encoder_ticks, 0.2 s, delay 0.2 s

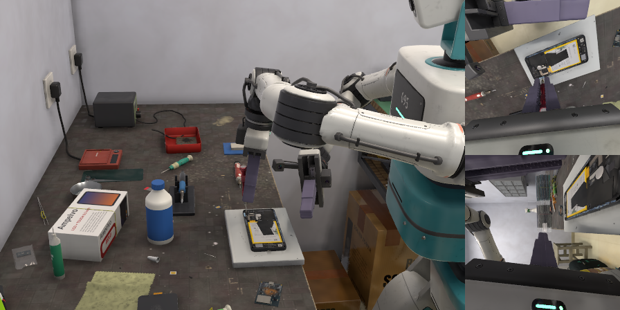R joints 32 65 -75 126 -6 21 -29, 313 -11 86, 16 99 -5, -17 -3 -99, 0. L joints 100 -4 -99 81 95 -82 80, 434 -96 77, 11 0 -99, 8 100 1, 11. Torso joints 276. Base. Camera 432 973 646, 3 -91 -41, -100 -4 1
2413,2787,1198,3479,1975,2292,1714,0,3185,2000,925,2970,3129,1120,2958,11,276,0,0,2048

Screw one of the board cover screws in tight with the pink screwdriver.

2414,2788,1197,3480,1975,2292,1716,0,3195,1936,906,2873,3175,1070,3523,0,275,0,0,2048
